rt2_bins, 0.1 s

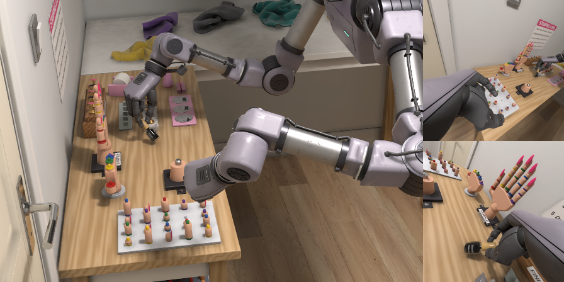R 573 -234 66, 5 4 -100, 83 55 6, 3, tips 15 33 125, 21 58 126, 5 44 69, -11 41 62, -27 38 56. L 441 311 182, -29 -67 -69, -96 25 16, 23, tips 15 -20 125, 23 -73 125, 5 -43 74, -11 -40 66, -27 -38 59. Base. Camera 565 1565 949, -9 -88 -47, -99 13 -5

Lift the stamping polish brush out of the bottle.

0 126 130 128 128 128 128 254 128 128 128 128 128 128 128 128 128 128 128 128 128 128 128 128 128 128 128 128 128 192 128 128 128 128 128 128 128 128 128 128 128 128 128 128 128 128 128 128
